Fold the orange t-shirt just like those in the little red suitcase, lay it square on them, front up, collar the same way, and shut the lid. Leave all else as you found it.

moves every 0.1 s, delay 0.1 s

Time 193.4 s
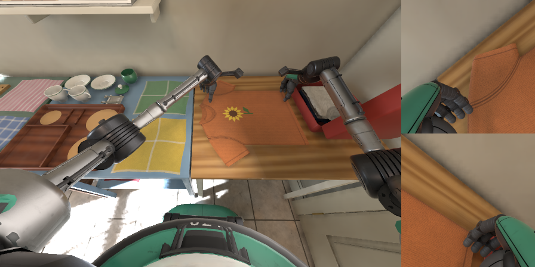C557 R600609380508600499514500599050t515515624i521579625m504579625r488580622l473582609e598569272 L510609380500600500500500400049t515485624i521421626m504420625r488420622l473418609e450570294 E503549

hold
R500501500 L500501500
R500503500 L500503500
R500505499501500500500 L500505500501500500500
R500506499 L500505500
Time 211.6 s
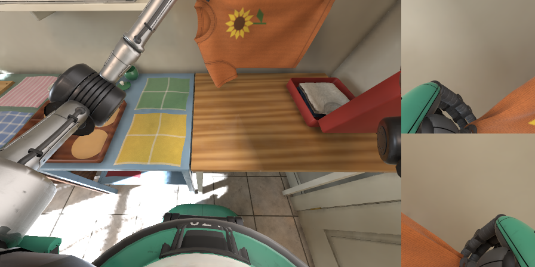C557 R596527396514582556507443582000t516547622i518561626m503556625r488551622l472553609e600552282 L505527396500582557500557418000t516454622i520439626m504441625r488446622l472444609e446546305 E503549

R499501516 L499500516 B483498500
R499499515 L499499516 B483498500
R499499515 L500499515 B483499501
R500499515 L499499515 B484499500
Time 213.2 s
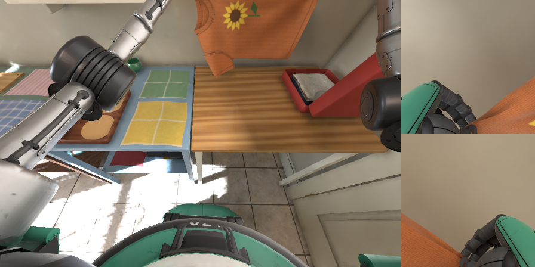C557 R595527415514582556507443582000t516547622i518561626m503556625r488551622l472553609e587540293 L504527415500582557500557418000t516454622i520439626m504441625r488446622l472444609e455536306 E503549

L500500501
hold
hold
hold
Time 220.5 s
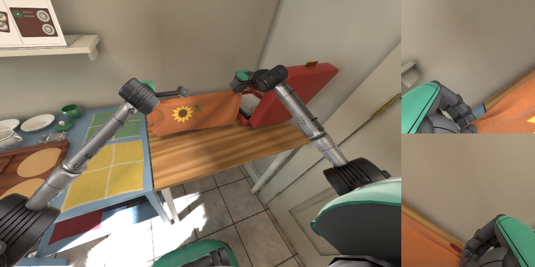C545 R543572390497590544478457588000t516547622i518561626m503556625r488551622l472553609e598573287 L458571359486590541530543415000t516454622i520439626m504441625r488446622l472444609e419576263 E483538

R504512488499499500500 L503512488
R505513488 L504513487498500499500
R505513487499500499500 L505513487
R505514487498500499500 L505513487
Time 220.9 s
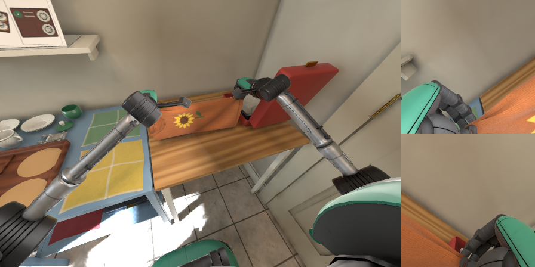C545 R545577385497590542477458588000t516547622i518561626m503556625r488551622l472553609e601574282 L460577354486591539531541414000t516454622i520439626m504442625r488446622l472444609e417578260 E483538

R505514486 L505514486499499500500
R505515486 L504514485
R506515485499499500500 L505515485498500500500
R506515485498499500500 L505515485
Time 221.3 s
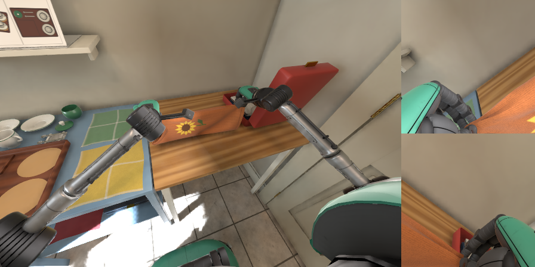C545 R547583379497591541477460588000t516547622i518561626m503556625r488551622l472553609e605575276 L462583348486591538531540414000t516454622i520439626m504442625r488446622l472444609e417582256 E483538

R506515484 L506515484498500499500
R506516484499500499500 L505515484
R506516484498500499500 L506516484e496506490
R506516484 L506516484499500500500
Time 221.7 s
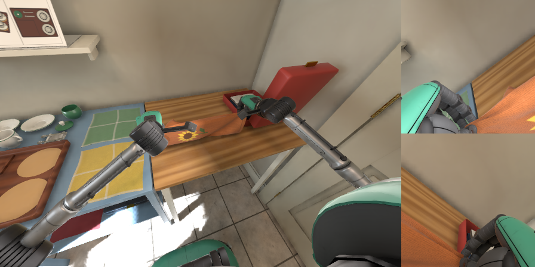C545 R550590373498592539476461589000t516547622i518561626m503556625r488551622l472553609e609575269 L464590342487592536532538413000t516454622i520439626m504442625r488446622l472444609e417585252 E483538

R506516484 L506516484498500499500
R506516484499499499500 L505516484
R506516484498499499500 L505516483
R506516484 L505516484498500500500
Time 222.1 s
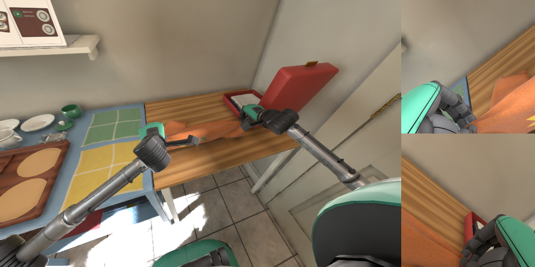C545 R552597366498593538475463589000t516547622i518561626m503556625r488551622l472553609e611576261 L466596335488593535532537413000t516454622i520439626m504442625r488446622l472444609e416588247 E483538

R506516484498500500500 L506515484
R506516484 L506515484
R506515485499499499500 L505515484499500499500
R505515485499499499500 L505514485
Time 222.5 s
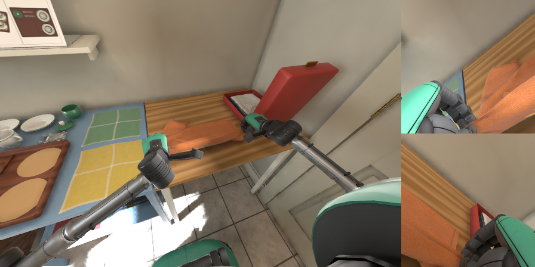C545 R554603359498593536474465590000t516547622i518561626m503556625r488551622l472553609e612577253 L469603328488594533532535412000t516454622i520439626m504442625r488446622l472444609e416591243 E483538

R505514486 L505514486498500499500
R505514486498500500500 L505513486e499502493
R506513486 L505512486e498502494
R505512487498499500500 L505512487499500500500e499503493
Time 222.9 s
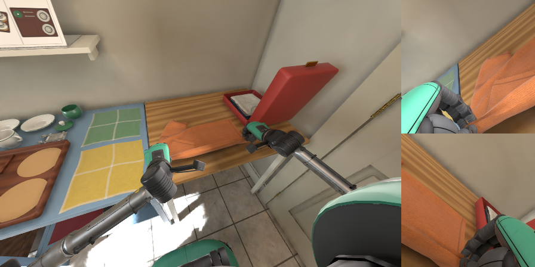C545 R557609353498594534473467590000t516547622i518561626m503556625r488551622l472553609e613577246 L471609322489594531532533411000t516454622i520439626m504442625r488446622l472444609e415593239 E483538

R505512487 L504512487
R504511488498500500500 L504511488498500500500
R504511489 L504511489
R504509490499500500500 L504510489499500499500
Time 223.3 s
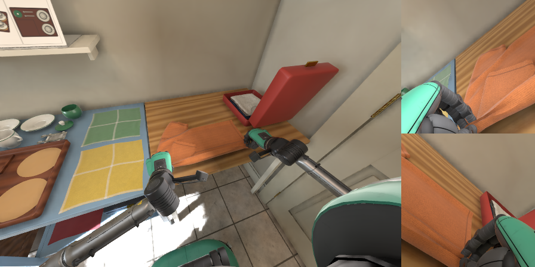C545 R558614348498595532473469591000t516547622i518561626m503556625r488551622l472553609e613577240 L473614317489595530532532411000t516454622i520439626m504442625r488446622l472444609e415594235 E483538

R504509490499499500500 L503509490
R504508491 L503507491
R502505494499500500500 L502504495499500500500
hold
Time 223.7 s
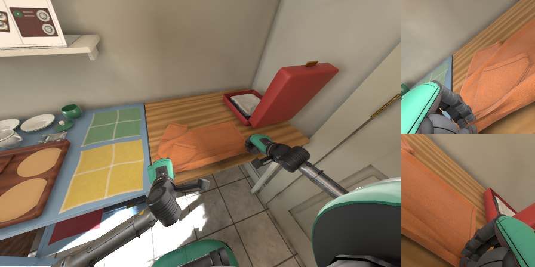C545 R560618344497595531472470591000t516547622i518561626m503556625r488551622l472553609e613576235 L474617313490595529532531411000t516454622i520439626m504442625r488446622l472444609e415595232 E483538

L500500500
hold
Rt504525486
R500499500501500501500t502517491i502481493m501493497r500502500l500502500 Lt502482491i500517494m500506497r500499500l500499500
Rt500502499i502490497m501498499r500505500l500505500 L501501499501500500500t500499499i501508498m500502499r500496500l500495500
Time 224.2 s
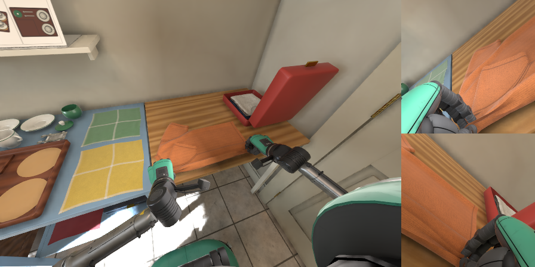C545 R560618344497595530472470591000t516547622i518561626m503556625r488551622l472553609e613576235 L474618313490595529533530410000t516454622i520439626m504442625r488446622l472444609e416595232 E483538

R500499500t499487502i502499499m501505500r500511500l500510500 L501500499t499512502i501500499m500497500r500493500l500494500
Rt498489503i501497499m501502500r500506500l500506500 L500499500t499512503i500501500m500498501r500495500l500495500
R500498500t498483502i501504499m500508500r500508500l501507500 Lt499517502i500494500m500493500r500493500l500493500
R500498500t499493501i500502500m500502500r500502500l500502500e504495502 L500498500t500508501i500497500m500497500r500497500l500496500
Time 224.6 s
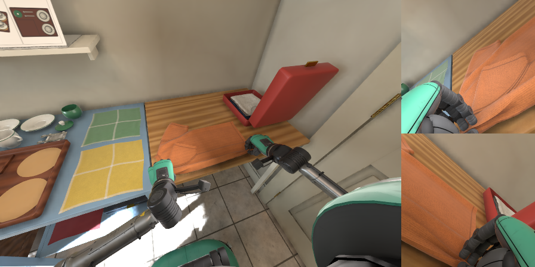C545 R560618344496595531473469591006t515538624i521559625m504559625r488559622l472561609e613576234 L475618313490595529532531411007t515463623i521441625m504440625r488440622l472439609e416595232 E483538

R500498500t500492500i500507500m500507500r500507500l500507500e504495502 Lt500507500i500493500m500494500r500493500l500493500
Rt501500500i500502500m500502500r500502500l500503500e502498501 L500498500t500501500i500498500m500498500r500497500l500497500
R500498500t500495500i500507500m500507500r500507500l500508500 L500498500t500505500i500493500m500494500r500493500l500493500
Rt500499500i500502500m500502500r500502500l500502500 L500498500t500502500i500498500m500498500r500498500l500498500
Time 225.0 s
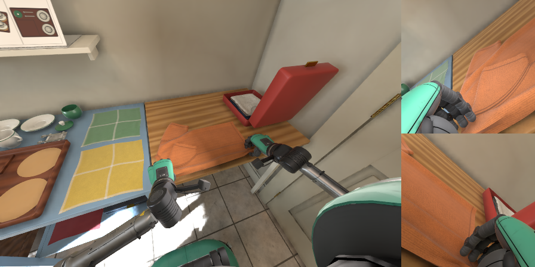C545 R560617344496595531473469591021t515529625i521564625m504564625r488565622l472566610e614575235 L475617313490595529533531411023t515472624i521434625m504434625r487434622l472432609e416595232 E483538

R500498500t500493500i500507500m500507500r500507500l500507500 L500498500t500506500i500494500m500494500r500494500l500494500
Rt500494500i500505500l500505500 L500498500
R500498500i500505500
R499497500 L500498500
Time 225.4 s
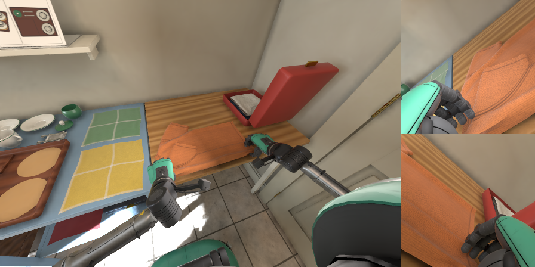C545 R560616344497595531473469591032t515524625i521570625m504571625r488571622l472573610e614574235 L475616313490595529532531411033t515477624i521429625m504429625r487428622l472426610e416595232 E483538

R499494500 L500494500
R499490499 L500490500
R499486499 L499486500
R499483500 L499483500e500496508
